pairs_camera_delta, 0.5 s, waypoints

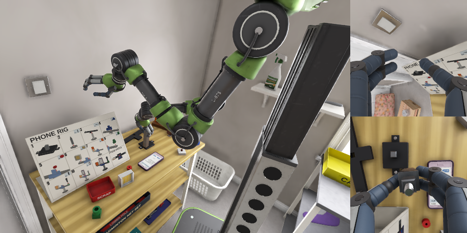R -176 101 1117, 9 71 70, 82 34 -45, 20, tips 0 -18 144, 12 19 146, -12 19 146. L -359 -114 787, -92 22 33, 39 52 76, 34, tips 0 26 145, 12 -25 146, -12 -25 146. Base. Camera 776, 13 -87 -47

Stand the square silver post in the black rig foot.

R: position x=+0 y=-43 z=+49 rotation rx=-1.3 ry=+5.9 rz=+2.5 grip=-15 thumb thumb_x=+0 thumb_y=+20 thumb_z=-8 index index_x=+0 index_y=-17 index_z=-6 middle middle_x=+0 middle_y=-17 middle_z=-6 | L: position x=+0 y=+0 z=+1 rotation rx=-0.1 ry=+0.0 rz=+0.0 grip=-1 thumb thumb_x=+0 thumb_y=+0 thumb_z=+0 index index_x=+0 index_y=+0 index_z=+0 middle middle_x=+0 middle_y=+0 middle_z=+0 | base forward=+0 left=+0 turn_left=+0.0
